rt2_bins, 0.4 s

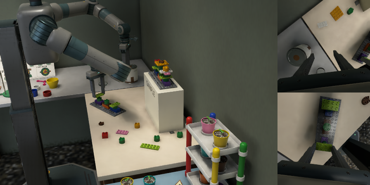R 343 76 74, 0 0 -100, -89 -46 0, 63. L 580 249 177, 0 0 -100, -48 -88 0, 80. Base. Camera 109 -1808 911, 24 88 -41, 96 -28 -5

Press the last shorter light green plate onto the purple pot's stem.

0 128 127 126 128 128 128 150 128 128 128 128 128 128 96 128 128 128
